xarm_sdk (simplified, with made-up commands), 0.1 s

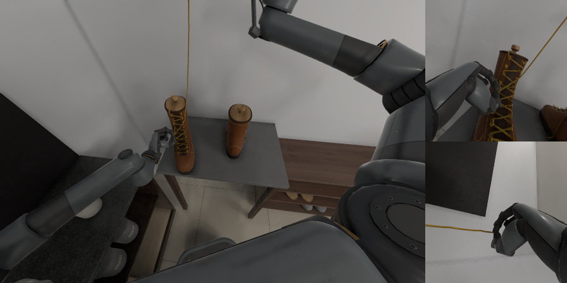R 592 -92 640, 70 71 -2, -63 64 45, 0, tips 17 40 108, 24 50 109, 6 45 65, -13 42 58. L 596 33 152, 46 -78 -42, -88 -33 -34, 0, tips 17 -38 108, 24 -51 110, 6 -45 65, -13 -42 58. Base. Camera 125 -21 630, 62 -17 -76, -27 -96 0
right.set_servo_cartesian([592.3, -91.9, 640.2, 92.3, 63.4, 137.3])
right.set_gripper_position(0)
right.move_thumb(17.4, 39.8, 107.7)
right.move_index(24.2, 50.0, 108.9)
right.move_middle(5.6, 44.9, 65.1)
right.move_ring(-13.5, 42.1, 58.1)
left.set_servo_cartesian([596.4, 33.4, 152.0, -140.9, -57.5, -103.7])
left.set_gripper_position(0)
left.move_thumb(17.4, -38.3, 107.7)
left.move_index(24.2, -50.8, 109.5)
left.move_middle(5.6, -44.9, 64.7)
left.move_ring(-13.5, -42.1, 58.2)
base.move(0.0, 0.0, 0.0)

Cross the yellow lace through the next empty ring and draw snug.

right.set_servo_cartesian([592.8, -91.0, 644.0, 92.2, 63.5, 137.2])
right.move_thumb(18.3, 43.9, 105.7)
right.move_index(24.2, 45.7, 106.4)
right.move_middle(5.6, 44.4, 65.6)
right.move_ring(-13.4, 42.4, 58.6)
left.move_thumb(18.2, -43.2, 105.5)
left.move_index(24.2, -45.9, 106.3)
left.move_middle(5.6, -44.9, 64.6)
left.move_ring(-13.2, -41.4, 58.9)
